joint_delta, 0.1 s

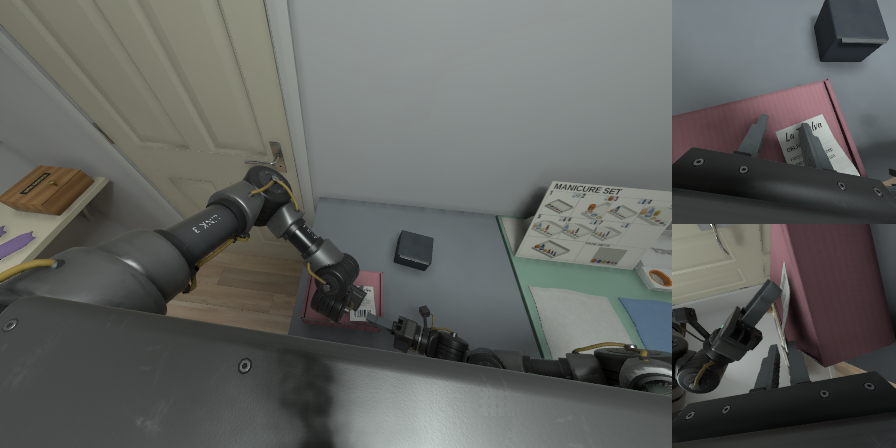R joints 25 46 -106 105 24 14 -64, 266 -73 111, 28 94 -21, -6 -20 -98, 13. L joints 67 -4 -128 109 -58 -68 -7, 365 -11 98, 52 -25 -82, -44 -90 0, 44. Torso joints 917. Base. Head 8 56. Camera 120 10 801, 55 8 -83, 14 -99 0

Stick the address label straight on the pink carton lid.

R503569495545495528493500 L499500500499499500500500 B500500500 E500500
